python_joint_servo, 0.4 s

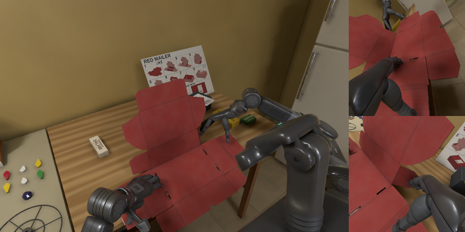R joints 93 56 -57 101 98 -72 21, 543 -187 892, -20 34 -92, 87 50 0, 96, tips 15 -14 122, 20 106 124, 4 107 125, -13 108 121, -28 103 103. L joints 54 60 -17 128 90 -77 -18, 445 197 847, 20 -8 -98, -37 91 -16, 96, tips 14 32 110, 21 -123 114, 4 -123 114, -13 -124 111, -28 -118 91. Torso joints 119. Base. Camera 31 329 1496, 70 -43 -57, -53 -85 -2
right.servo_j([1.630, 0.983, -0.998, 1.769, 1.707, -1.262, 0.370])
right.gripper.move(0.096)
right.move_thumb(0.015, -0.014, 0.122)
right.move_index(0.020, 0.106, 0.124)
right.move_middle(0.004, 0.107, 0.125)
right.move_ring(-0.013, 0.108, 0.121)
right.move_little(-0.028, 0.103, 0.103)
left.servo_j([0.942, 1.045, -0.305, 2.236, 1.576, -1.337, -0.312])
left.gripper.move(0.096)
left.move_thumb(0.014, 0.032, 0.110)
left.move_index(0.021, -0.123, 0.114)
left.move_middle(0.004, -0.123, 0.114)
left.move_ring(-0.013, -0.124, 0.111)
left.move_little(-0.028, -0.118, 0.091)
torso.move(0.119)
base.move(0.000, 0.000, 0.000)

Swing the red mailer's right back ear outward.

right.servo_j([1.660, 0.777, -0.993, 1.449, 1.863, -1.430, 0.034])
right.move_thumb(0.015, -0.013, 0.123)
right.move_index(0.022, 0.107, 0.124)
right.move_middle(0.004, 0.106, 0.125)
right.move_little(-0.028, 0.105, 0.101)
left.servo_j([0.846, 1.058, -0.268, 2.227, 1.588, -1.265, -0.362])
left.move_thumb(0.019, 0.031, 0.112)
left.move_index(0.022, -0.123, 0.114)
left.move_middle(0.003, -0.119, 0.117)
left.move_little(-0.028, -0.119, 0.090)
torso.move(0.118)
